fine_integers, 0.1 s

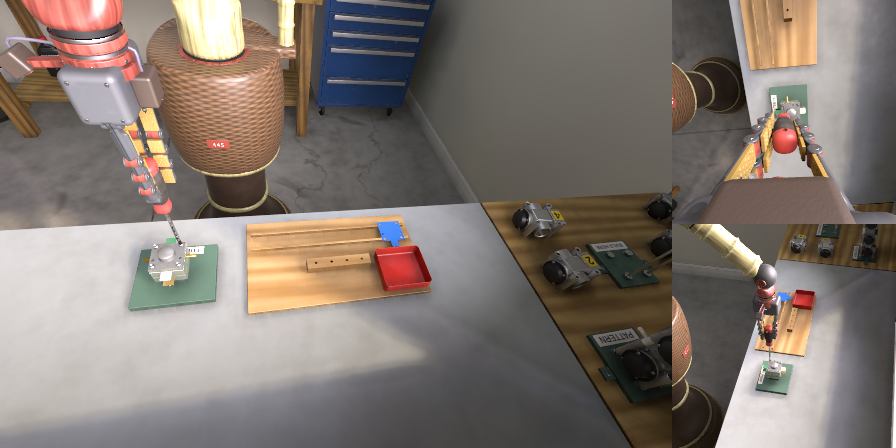R 592 -11 251, 1 0 -100, 100 3 1, 31. Camera 952 172 601, -61 17 -77, 12 98 13
59202,-1113,25068,21866,22518,111,3067

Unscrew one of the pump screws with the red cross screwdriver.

58946,-1107,24923,15284,27395,-22,2159
